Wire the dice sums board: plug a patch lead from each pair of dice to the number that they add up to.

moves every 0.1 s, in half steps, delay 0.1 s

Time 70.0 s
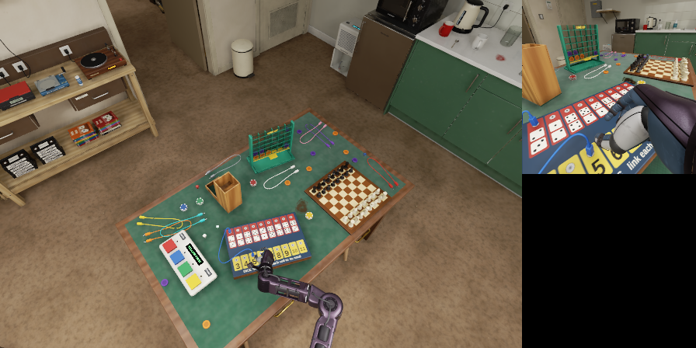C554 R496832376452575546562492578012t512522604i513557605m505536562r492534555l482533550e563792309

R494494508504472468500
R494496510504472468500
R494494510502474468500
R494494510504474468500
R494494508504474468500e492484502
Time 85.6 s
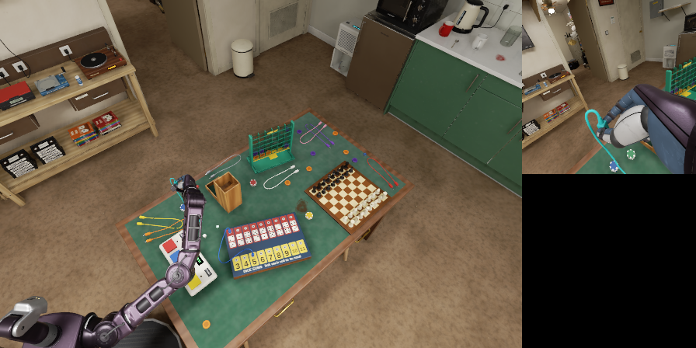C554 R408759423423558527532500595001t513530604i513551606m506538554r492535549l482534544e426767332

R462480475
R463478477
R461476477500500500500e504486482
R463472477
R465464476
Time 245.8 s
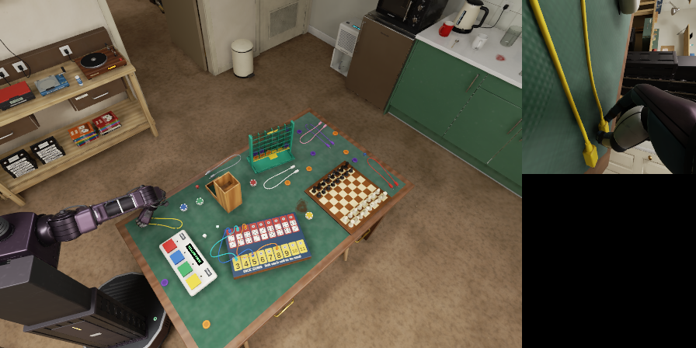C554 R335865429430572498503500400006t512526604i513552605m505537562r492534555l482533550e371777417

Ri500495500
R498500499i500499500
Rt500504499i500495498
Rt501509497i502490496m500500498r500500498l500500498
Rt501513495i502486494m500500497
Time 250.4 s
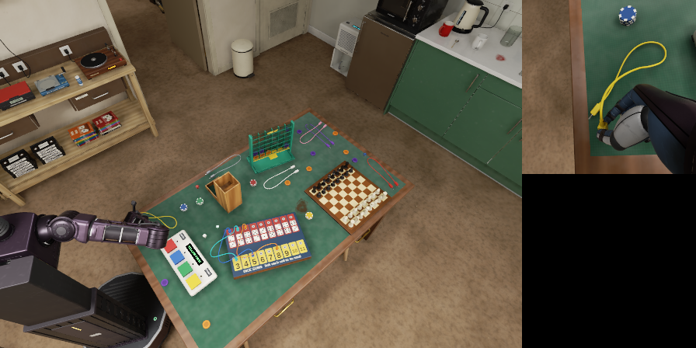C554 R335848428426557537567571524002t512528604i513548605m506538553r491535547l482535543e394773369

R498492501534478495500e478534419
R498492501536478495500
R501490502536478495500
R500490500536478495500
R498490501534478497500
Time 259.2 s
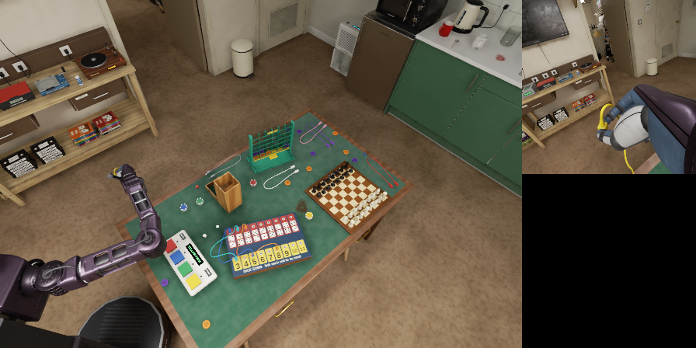C554 R339762438419558512515500599002t512528604i513548605m506538553r491535547l482535543e403744350

R498456499
R498456499
R498452499
R498440499
R498424499
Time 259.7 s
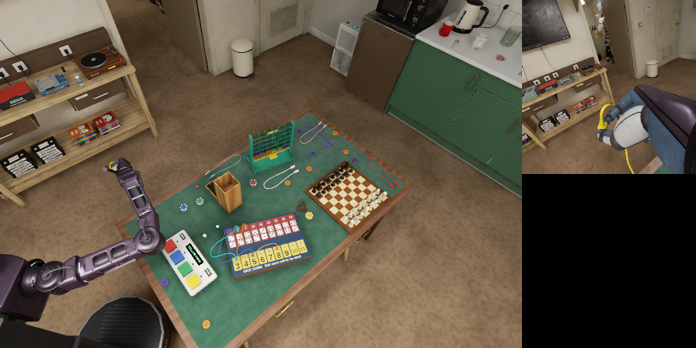C554 R339751438419558512515500599002t512528604i513548605m506538553r491535547l482535543e403741351

R498402499e491466513
R496388499e486456518
R496380499
R496378499
R498378499
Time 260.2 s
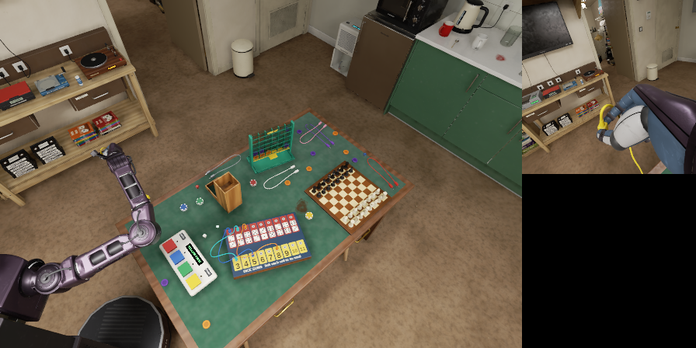C554 R339727438419558512515500599002t512528604i513548605m506538553r491535547l482535543e400733355

R497378497
R494380493
R490396486502502499500
R488430478502504499500e487462499
R489468474500506500500
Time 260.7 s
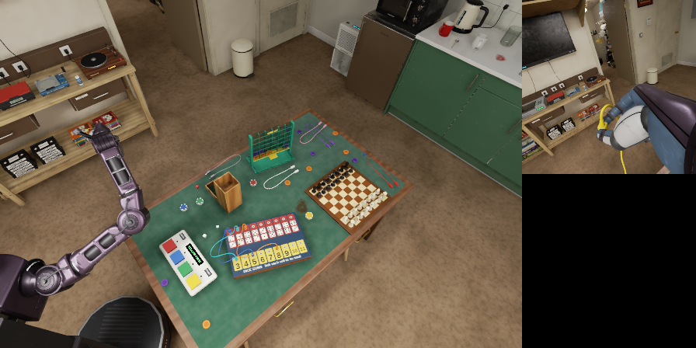C554 R338700436419558513515500599002t512528604i513548605m506538553r491535547l482535543e393721361

R493490481
hold
R495500497
R492500494
R492500486
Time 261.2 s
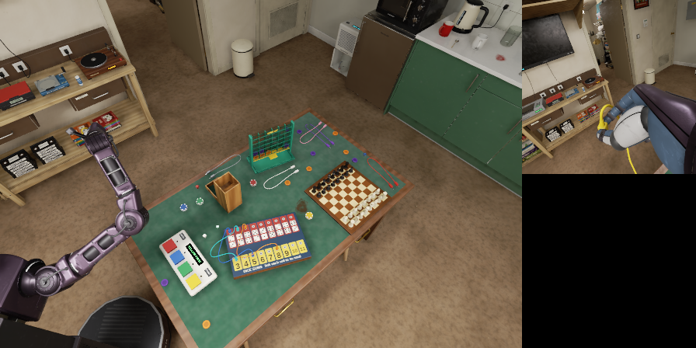C554 R337698434419557514518500598002t512528604i513548605m506538553r491535547l482535543e393718360

R490498480
R490498480
R491498484
hold
R497500495
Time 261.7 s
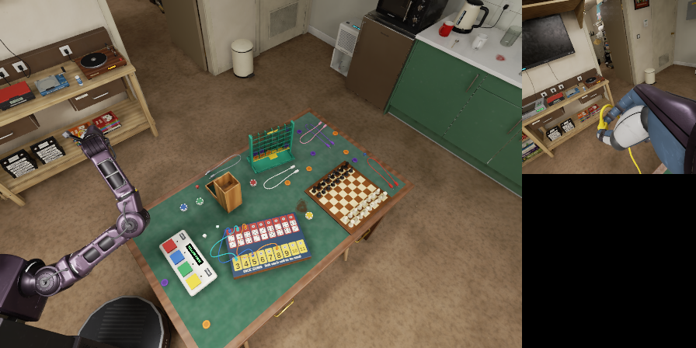C554 R336698430419557514518500598002t512528604i513548605m506538553r491535547l482535543e394719358

hold
hold
hold
hold
hold
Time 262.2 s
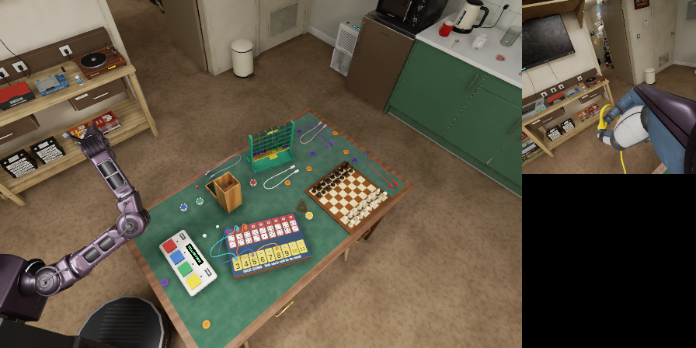C554 R336698430419557514518500598002t512528604i513548605m506538553r491535547l482535543e394719358

R495498497
hold
hold
hold
hold
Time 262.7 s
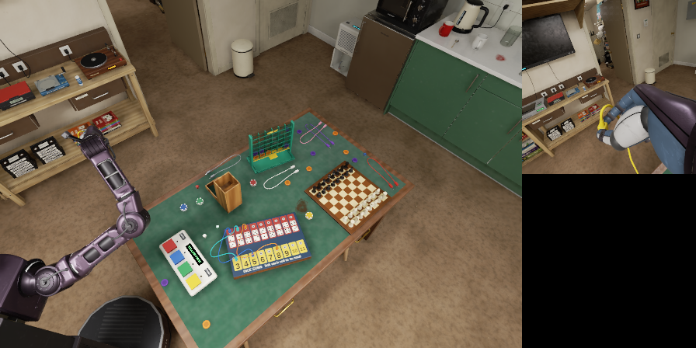C554 R335698430419557514518500598002t512528604i513548605m506538553r491535547l482535543e394719358

hold
hold
hold
R498504499
R498512499e501514498
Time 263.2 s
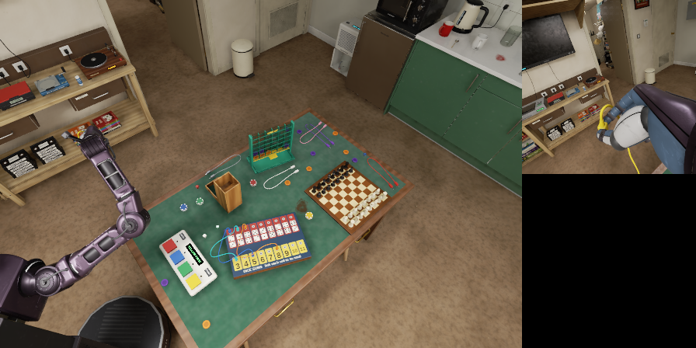C554 R335698430419557514518500598002t512528604i513548605m506538553r491535547l482535543e394719358

R498528499e501528498
R498542499e501542498
R496554499e505550497
R496552499e505550497
R498542499e501544498
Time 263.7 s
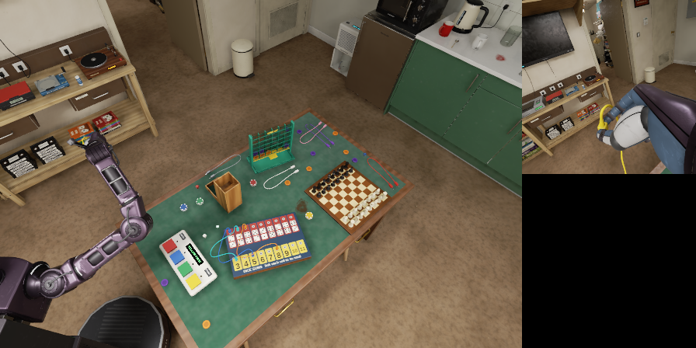C554 R335707430419557514518500598002t512528604i513548605m506538553r491535547l482535543e395726357

R498542499e501546498
R497542497e499546498
R497546497e502550499
R498542499e500546500
R498544499e500546500
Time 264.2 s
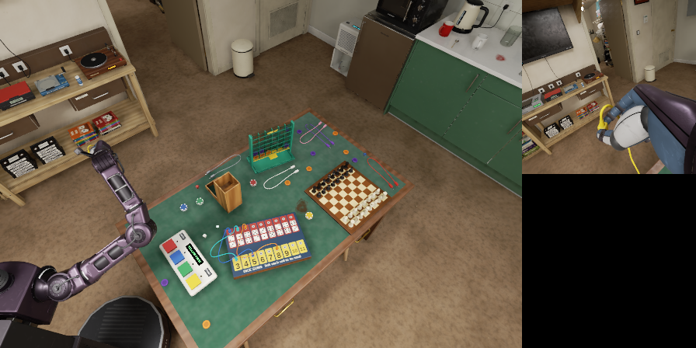C554 R335718429419557514518500598002t512528604i513548605m506538553r491535547l482535543e395737357

R496546499e501548498
R498546499e501548498
R498544499e500546500
R498536499e498542501
R498522499e497530503
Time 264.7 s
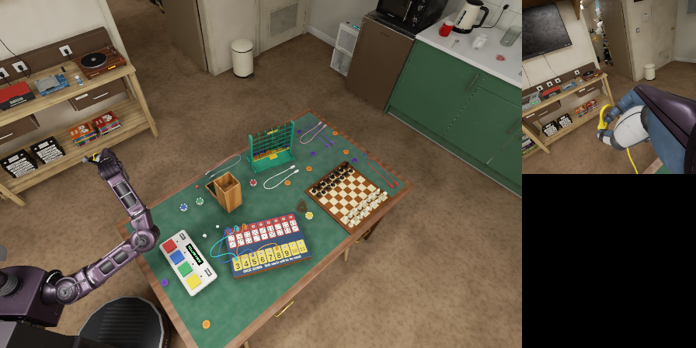C554 R336729430419557514518500598002t512528604i513548605m506538553r491535547l482535543e395748357

hold
hold
hold
hold
R498500499
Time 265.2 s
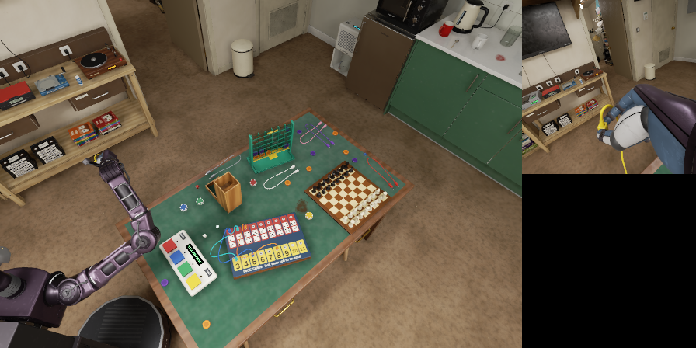C554 R335730430419557514518500598002t512528604i513548605m506538553r491535547l482535543e394751358

hold
hold
hold
hold
B499499500
